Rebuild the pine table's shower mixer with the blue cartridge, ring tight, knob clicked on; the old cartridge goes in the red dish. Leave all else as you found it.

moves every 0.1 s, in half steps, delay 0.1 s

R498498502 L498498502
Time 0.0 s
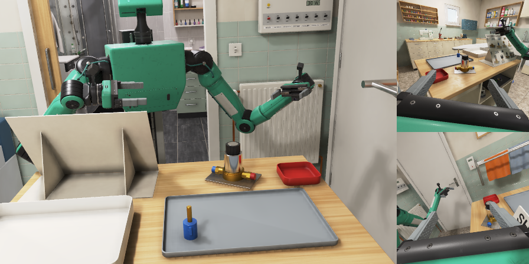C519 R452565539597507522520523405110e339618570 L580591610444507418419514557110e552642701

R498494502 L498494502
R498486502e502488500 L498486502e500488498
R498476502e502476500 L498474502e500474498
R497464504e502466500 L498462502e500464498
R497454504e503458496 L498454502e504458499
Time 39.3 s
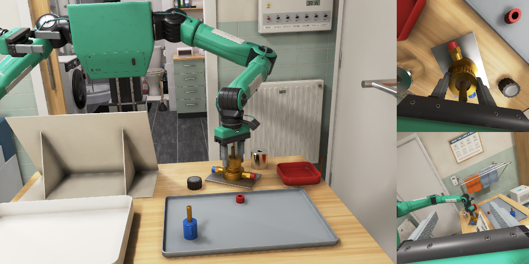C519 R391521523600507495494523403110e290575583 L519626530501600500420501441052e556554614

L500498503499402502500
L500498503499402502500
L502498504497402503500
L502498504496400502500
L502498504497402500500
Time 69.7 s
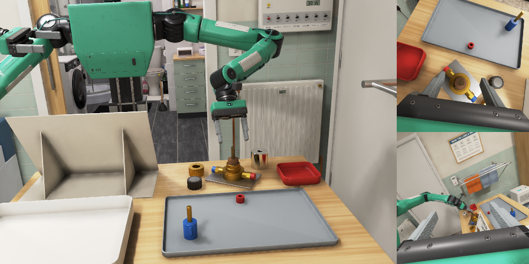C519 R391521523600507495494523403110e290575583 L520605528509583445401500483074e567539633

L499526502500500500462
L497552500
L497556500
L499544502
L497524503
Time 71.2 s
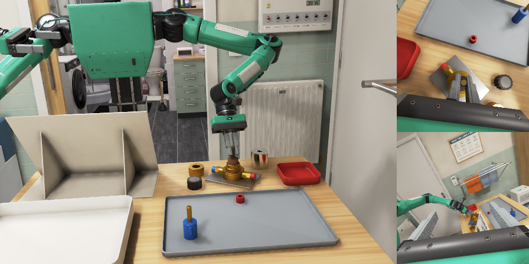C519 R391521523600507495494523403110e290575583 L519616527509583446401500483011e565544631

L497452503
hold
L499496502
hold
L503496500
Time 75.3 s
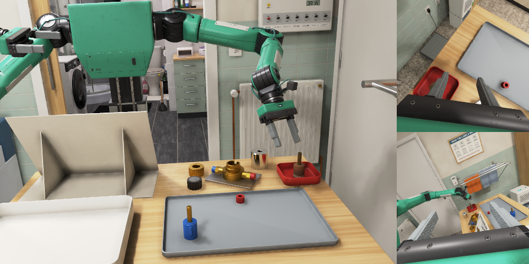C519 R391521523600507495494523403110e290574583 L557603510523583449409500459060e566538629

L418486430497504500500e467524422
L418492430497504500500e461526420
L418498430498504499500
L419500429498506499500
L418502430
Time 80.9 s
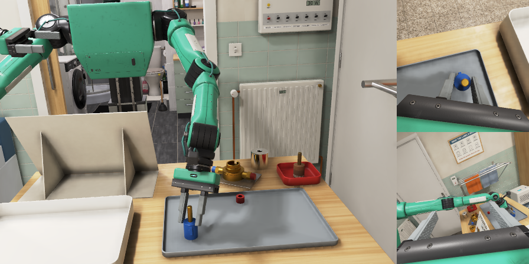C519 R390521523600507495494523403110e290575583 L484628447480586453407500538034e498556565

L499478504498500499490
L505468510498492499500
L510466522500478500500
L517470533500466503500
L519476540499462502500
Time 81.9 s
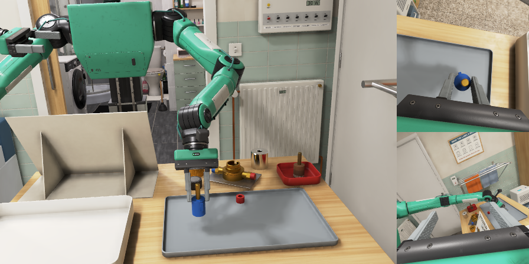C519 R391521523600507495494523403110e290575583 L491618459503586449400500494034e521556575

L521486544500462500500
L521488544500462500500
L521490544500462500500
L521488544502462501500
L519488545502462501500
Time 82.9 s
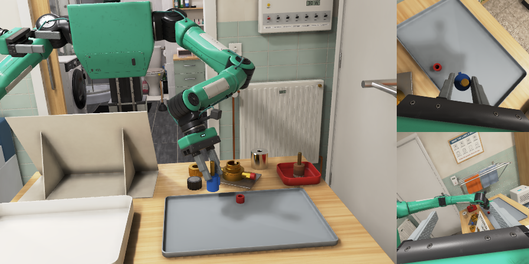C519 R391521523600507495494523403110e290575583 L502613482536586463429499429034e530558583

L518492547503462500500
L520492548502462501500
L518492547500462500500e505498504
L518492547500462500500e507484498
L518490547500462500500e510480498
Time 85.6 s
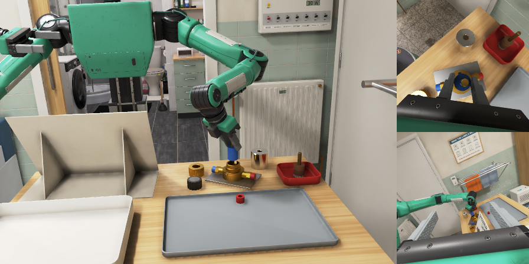C519 R391521523600507495494523403110e290575583 L520611531540586531561500421034e544554595

hold
L500504503500502500500
L500510503
L500512503500502500500
L500512503
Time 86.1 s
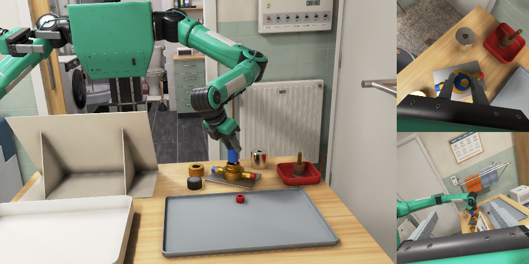C519 R391521523600507495494523403110e290575583 L520613531541586531560500420034e544555595

L500512503
L500514503
L499520502
L499526502
L500528503
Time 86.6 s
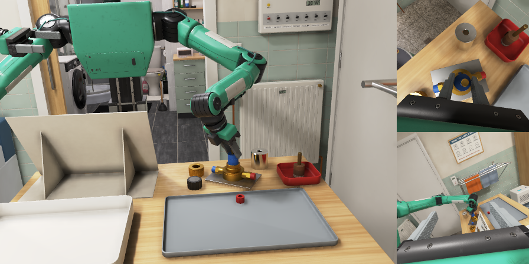C519 R391521523600507495494523403110e290575583 L520618531541586531560501420034e543556595

L500524503
L499514502498500499500
hold
hold
hold
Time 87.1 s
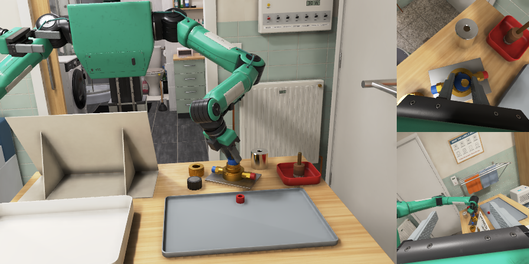C519 R390521524600506495494523403110e290575583 L520622531542585531560500420034e542558595

L500508503499500502540
hold
L502504501
hold
hold
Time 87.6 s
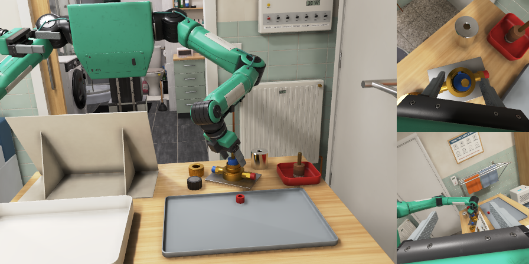C519 R391521523600507495494523403110e290575583 L520623530541586531560500420074e542558595

hold
L500488503
L500472503
L499462502500508503500
L494458500501522508500
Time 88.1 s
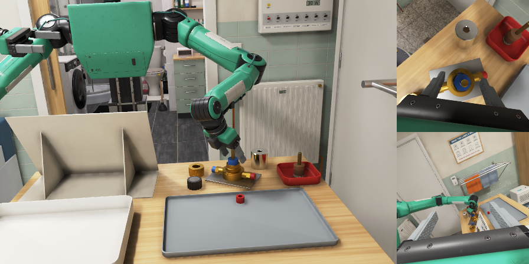C519 R391521523600507495494523403110e290575583 L521619531541586530559500419074e542557595

L487462502501532514500
L482466506500534516500
L474474509500536516500
L468486513501534514500
L463498513501534514500
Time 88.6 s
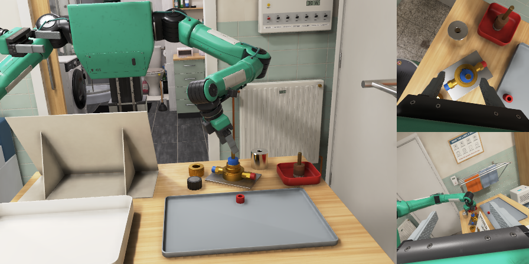C519 R391521524600507495494523403110e290575583 L516611532537591519532507405074e547553599

L463506513501534514500
L463510513500536516500
L464514514500534516500
L464516514501534517500
L463518513501536517500
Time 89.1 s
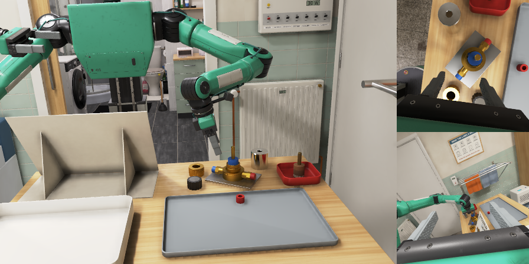C519 R391521523600507495494523403110e290575583 L506614535528596509498509400074e550553602

L464520514500534516500
L466522513501534514500
L467520511501534514500
L467522511500534516500
L467524514500534516500
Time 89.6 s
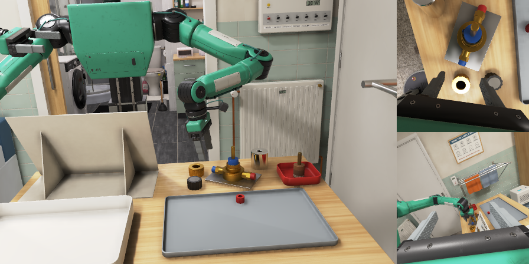C519 R391521523600507495494523403110e290575583 L496620538516599503465508407074e551555605

L467524514500536516500e502504507
L471524512500534516500e502502504
L473528511500534516500
L479522509500526513500
hold
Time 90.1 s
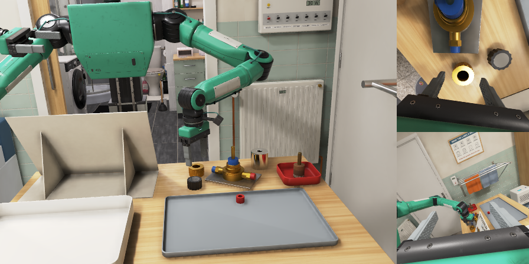C519 R391521523600507495494523403110e290575583 L488627541501600500436501423074e551556608

hold
L499498502500500500500
L499498502
L499510502
L502532501
L502544501
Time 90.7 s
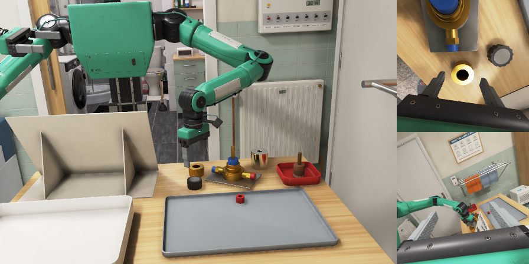C519 R391521523600507495494523403110e290575582 L488629541500600500434500425074e551557608

L500542503
L499528502
hold
hold
hold
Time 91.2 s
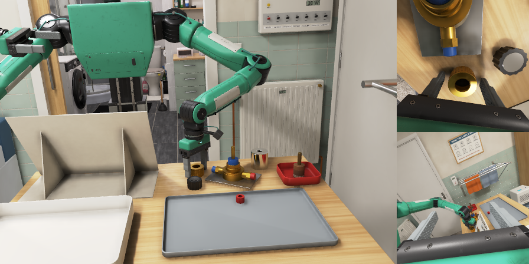C519 R391521523600507495494523403110e290575583 L488638541500600500434500425074e550561608

L500498503500500500460
L500498503500500500460
L499498502500500500460
L499498502500500500490
L499492502500500500490
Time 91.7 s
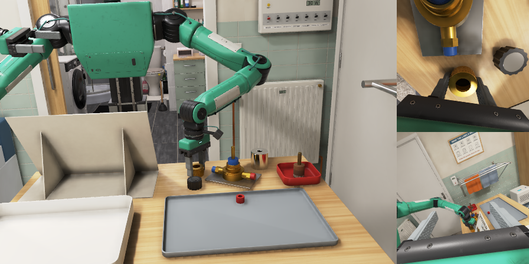C519 R391521523600507495494523403110e290575583 L488638541500600500434500425052e550561608

L499482502500500500490
L504464501498492499500
L513448498498478499500
L521438494500470500500
L529440491502466501500
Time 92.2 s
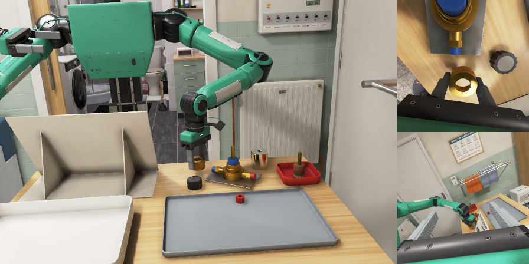C519 R391521523600507495494523403110e290575583 L490629540500600500443500418052e551558609

L536446489500466500500
L540448487500466500500
L541450485500466500500
L544454485500466500500
L545456483500466500500
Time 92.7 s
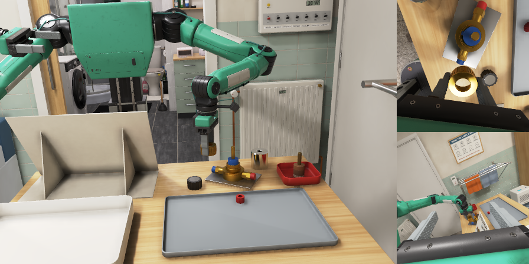C519 R391521523600507495494523403110e290575583 L500615536500600500472500404052e555552611

L550458482500466500500
L550462482500466500500e509478502
L554466483500466500500
L550476485498468499500
L540494487498472499500
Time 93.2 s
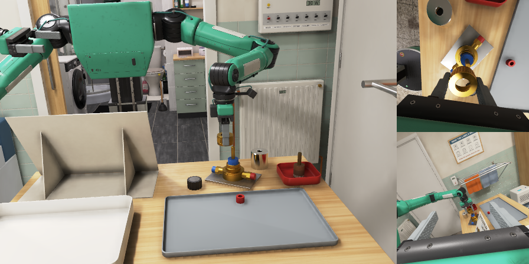C519 R391521523600507495494523403110e290575583 L514606531500600500504500400052e558547613

L526504491500480500500
hold
hold
L497498503
hold
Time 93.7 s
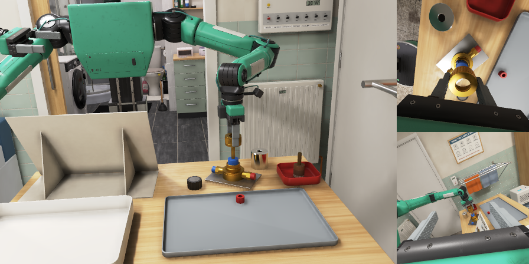C519 R391521523600507495494523403110e290575583 L519607529500600500516500401052e558546614

hold
L499522504
L499546507
L498554506
L499546504
L499536502
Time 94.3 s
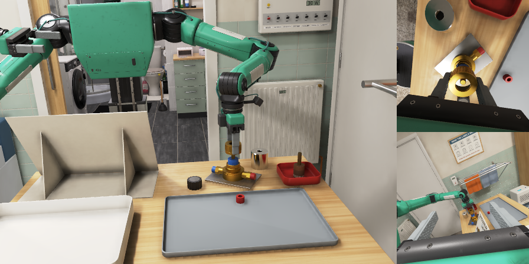C519 R391521523600507495494523403110e290575583 L519615530500600501516501401052e558549614

L499528502
L499526502
L500524503498504499500
L499514502498526499500
L500504503500552500500
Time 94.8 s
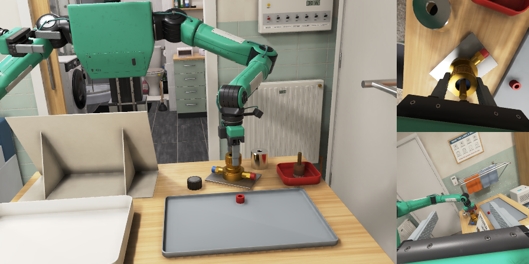C519 R391521523600507495494523403110e290575583 L519624530500600500514500401052e556553614

L502502504500578500500
L502502504498594499500
L500502506498602499500
L500502506500604497500
L500502506500602497500e501488493
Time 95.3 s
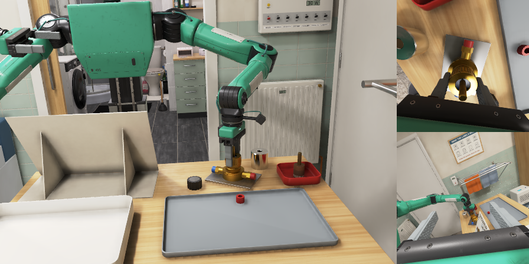C519 R391521523600507495494523403110e290575583 L519624530500600500445500417052e557551614

L500502506501604498500
L500502506501604498500
L500502506501606498500
L500502506500604497500
L502502507500604497500
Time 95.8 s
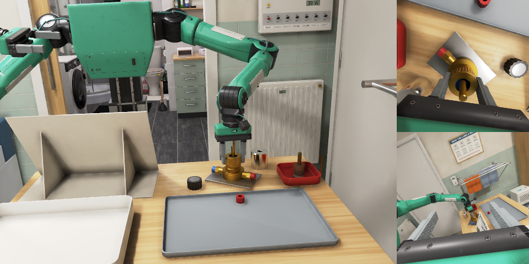C519 R391521523600507495494523403110e290575583 L519625530499600500400499498052e557548613

L500502506500604497500
L500502506500604497500
L500502506500606497500
L500502506498604496500e499490492
L500502506498604496500
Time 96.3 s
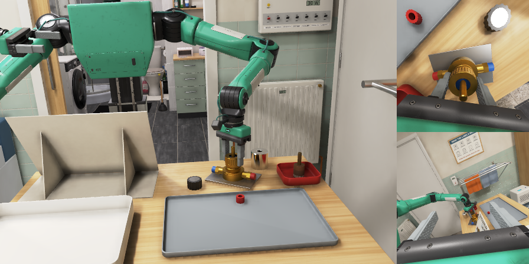C519 R391521523600507495494523403110e290575583 L519625530499600500442499582052e558546613

L500502506498604496500
L499502504498604496500
L499502504498604499500
L499502504498604499500
L499502504498604499500
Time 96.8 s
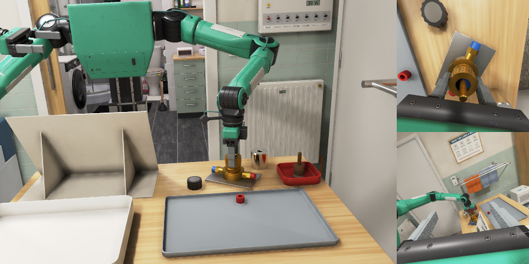C519 R391521523600507495494523403110e290575583 L519625530500600500535500594052e558544611

L499502504498604499500
L499502504500604500500
L499502504500606500500e499490492
L499502504500602500500
L499502504500588497500
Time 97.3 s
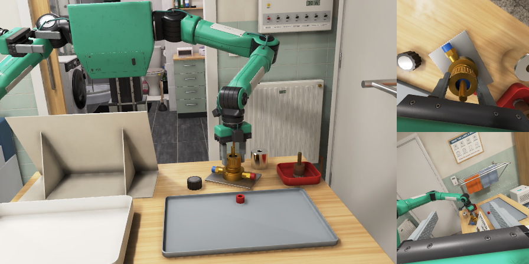C519 R391521524600507495494523403110e290575583 L519625529500600500597500524052e558542611

L500502506500568497500
L500502506500538497500
hold
hold
L502502504500500500515
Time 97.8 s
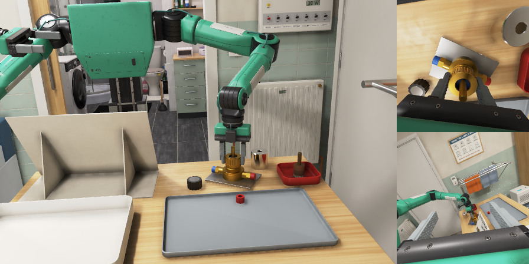C519 R391521523600507495494523403110e290575583 L519625529499600500597501474052e558541610

hold
hold
hold
L499498502498496499500
L497498500498474499500
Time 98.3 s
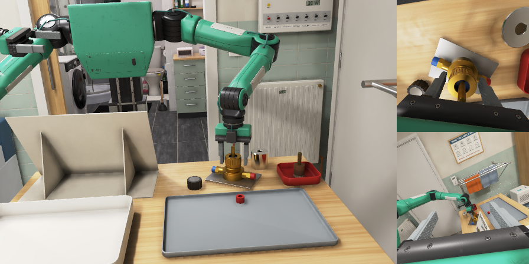C519 R391521523600507495494523403110e290575582 L519625530499600500597501474067e558541610

L497498500500446500500
L497496500502420501500
L497496500500400500500
L499498502500392500500
L500498503499392502500
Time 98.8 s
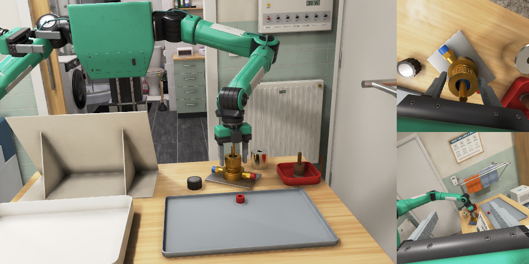C519 R391521523600507495494523403110e290575582 L519625529500600500595500531067e558542610

L500498503499392502500e498502499
L499498504499392502500
L499498504500392500500
L499496504500390500500
L499496502499392502500
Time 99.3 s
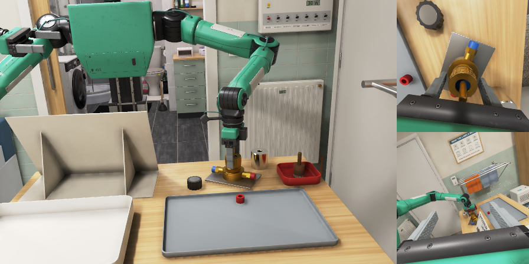C519 R391521523600507495494523403110e290575583 L519625530500600500523500597067e558544611

L500498503499392502500
L499498504499392502500
L499498504500394500500
L499496502500394500500
L499498502499392502500
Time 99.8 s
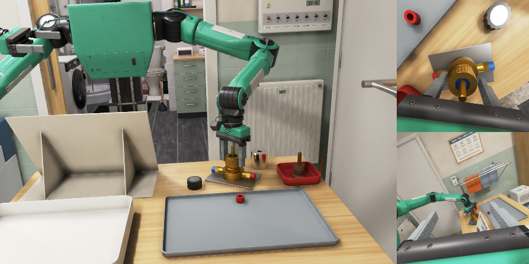C519 R391521523600507495494523403110e290575583 L519625530500600500429500570067e558546612

L499498502499390502500e497504497
L499498502500390500500
L497496500500392500500
L499498502499392502500
L499498502499390502500
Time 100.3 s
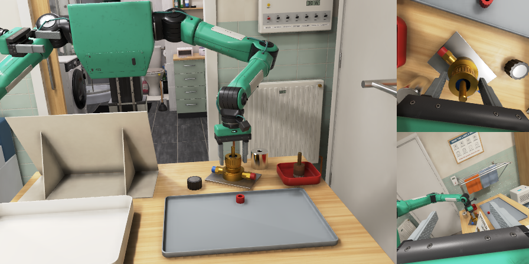C519 R391521523600507495494523403110e290574583 L519625530500600500403500476067e557548613

L499498502500392500500
L499498502500392500500
L498496499500392500500
L497498500499394502500
L499498502499392502500e497506497
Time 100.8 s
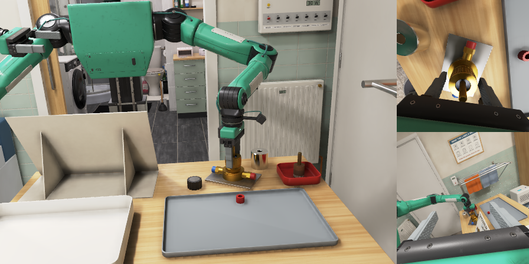C519 R391521523600507495494523403110e290574583 L519625530500600500470500405067e556552614

L499498502500392500500
L499496502500396500500
L499498502499410502500
L499498502499430502500
L499498502500460500500
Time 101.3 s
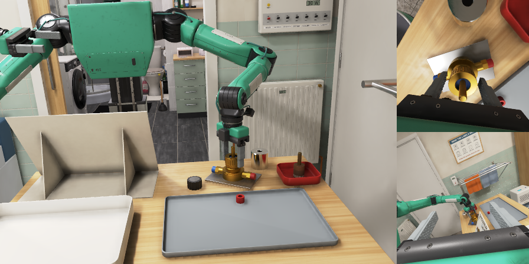C519 R391521523600507495494523403110e290575583 L519625529500600500561500421067e556554614

hold
L499498502500498500500
hold
hold
L500496503500502500460
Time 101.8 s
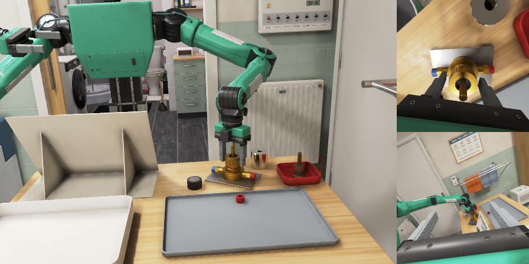C519 R391521523600507495494523403110e290575583 L519625529500600500574500433067e555555614

L500496503500500500460
L499498502500500500460
L499498502500500500490
L499498502500504500490
L500498500500528500490
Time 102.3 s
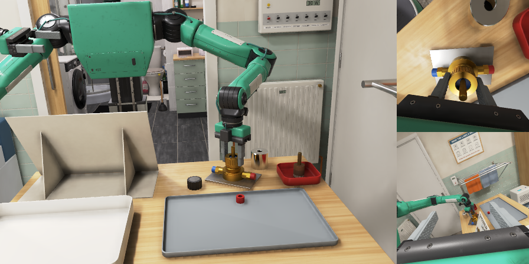C519 R391521523600507495494523403110e290575583 L519625529500600500574500433052e555555614

L502498501500556500500
L502498501500580500500
L502498501500598497500
L502498501500608497500
L502498501500608497500
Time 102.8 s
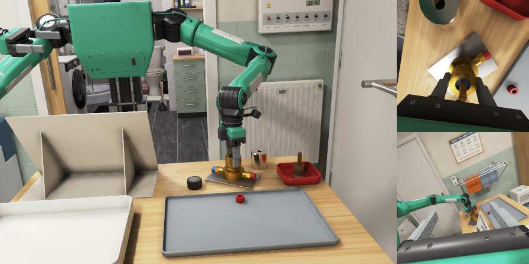C519 R391521523600507495494523403110e290575583 L519625530500600500516500401052e556553614

L502498501500608497500
L502498501500610497500
L502498501500610497500e502484491
L502498501500608497500
L502498501498608499500
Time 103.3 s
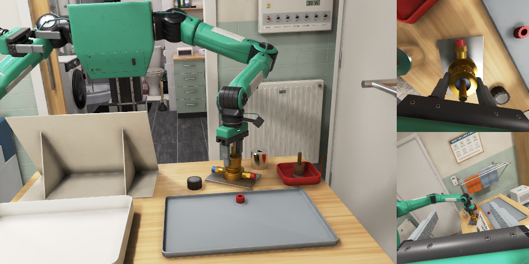C519 R391521524600507495494523403110e290575583 L519625530499600501424500435052e557550613

L502498501498610499500
L502498501497610497500
L502498501497608497500
L502498501498608499500
L502498501500608497500
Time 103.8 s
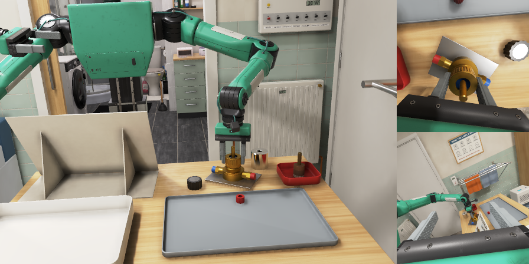C519 R391521523600507495494523403110e290575583 L519625530499600500402499521052e558548613

L500498500498608496500
L500498500497608497500
L499498502497608497500e499488492
L497498500497608497500
L497498500497606497500
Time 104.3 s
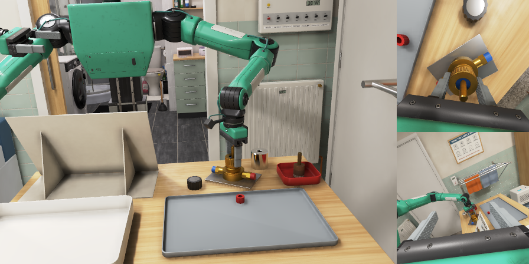C519 R391521523600507495494523403110e290574583 L519625530499600501476499597052e558545612

L497498500497608497500
L497498500497610497500
L497498500497608500500
L497498500497610500500
L498498499497608500500
